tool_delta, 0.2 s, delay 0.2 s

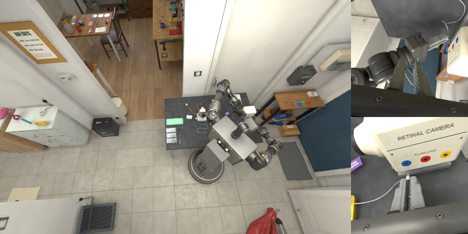R 843 1684 798, -6 65 76, 100 0 7, 6. L 748 1532 724, 66 73 -18, 19 7 98, 16. Base. Camera 1779, -3 89 45, 100 3 0

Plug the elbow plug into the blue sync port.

R505500507500498500494 B500500500
